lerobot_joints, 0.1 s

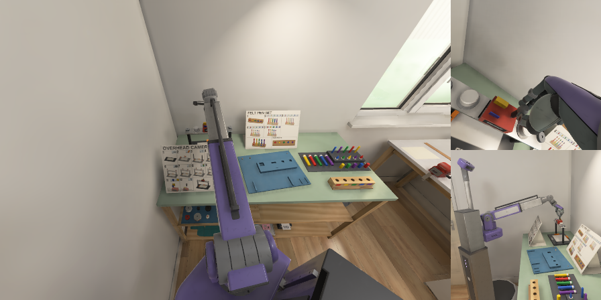R joints 38 102 211 -7 -66 12, 668 -492 1127, 0 0 -100, 65 -76 0, 11, tips 15 33 122, 24 59 122, 6 60 123, -8 28 65, -17 31 56. Torso joints 683. Base. Head -49 44. Camera 11 108 1667, 48 -54 -69, -75 -66 0
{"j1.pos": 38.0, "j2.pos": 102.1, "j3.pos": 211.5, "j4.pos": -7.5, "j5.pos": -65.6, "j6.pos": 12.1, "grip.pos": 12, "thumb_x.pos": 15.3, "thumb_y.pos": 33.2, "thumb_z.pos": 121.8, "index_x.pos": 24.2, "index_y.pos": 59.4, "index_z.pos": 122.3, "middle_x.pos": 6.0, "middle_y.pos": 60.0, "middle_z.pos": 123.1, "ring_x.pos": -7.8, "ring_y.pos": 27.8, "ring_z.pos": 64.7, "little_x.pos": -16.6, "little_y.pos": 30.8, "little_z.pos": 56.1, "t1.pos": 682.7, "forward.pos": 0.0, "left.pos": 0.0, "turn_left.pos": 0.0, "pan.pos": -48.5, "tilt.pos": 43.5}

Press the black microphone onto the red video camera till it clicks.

{"j1.pos": 38.2, "j2.pos": 102.1, "j3.pos": 211.1, "j4.pos": -7.4, "j5.pos": -65.6, "j6.pos": 12.0, "grip.pos": 0, "thumb_x.pos": 17.3, "thumb_y.pos": 50.6, "thumb_z.pos": 115.0, "index_x.pos": 22.5, "index_y.pos": 50.9, "index_z.pos": 120.4, "middle_x.pos": 5.6, "middle_y.pos": 50.1, "middle_z.pos": 119.0, "ring_x.pos": -7.9, "ring_y.pos": 27.9, "ring_z.pos": 63.6, "little_x.pos": -16.3, "little_y.pos": 30.8, "little_z.pos": 56.5, "t1.pos": 682.7, "forward.pos": -0.2, "left.pos": -0.2, "turn_left.pos": 0.0, "pan.pos": -48.5, "tilt.pos": 43.5}
